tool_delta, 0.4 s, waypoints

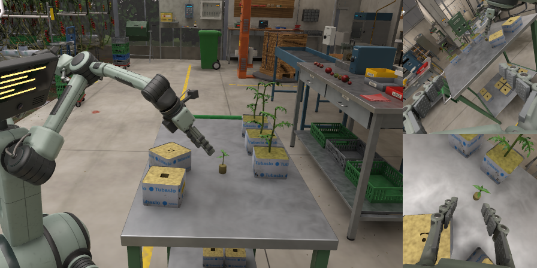R 13 393 923, 52 79 32, 52 0 -86, 57. L -426 262 1287, 91 25 -34, -41 38 -83, 116. Camera 1390, 1 36 93, 100 -2 0

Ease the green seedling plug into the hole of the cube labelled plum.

R510516518487501516500 L500500500
